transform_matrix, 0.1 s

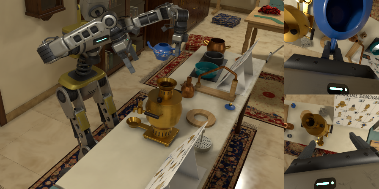R 521 -203 478, 41 28 -87, 56 -83 0, 110. L 470 217 376, 0 0 -100, -32 95 0, 12. Base. Camera 1281 -1113 1056, -52 67 -52, 77 64 5
right matrix: 0.722 0.560 0.406 0.521 0.485 -0.829 0.279 -0.203 0.493 -0.005 -0.870 0.478; gripper: 0.110
left matrix: -0.946 -0.324 0.003 0.470 -0.324 0.946 -0.002 0.217 -0.002 -0.003 -1.000 0.376; gripper: 0.012
base: 0.000 0.000 0.000

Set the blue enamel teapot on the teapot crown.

right matrix: 0.722 0.560 0.406 0.520 0.485 -0.829 0.280 -0.204 0.493 -0.005 -0.870 0.477
left matrix: -0.946 -0.324 -0.001 0.470 -0.324 0.946 -0.004 0.216 0.002 -0.004 -1.000 0.377; gripper: 0.000
base: 0.000 0.000 -0.113
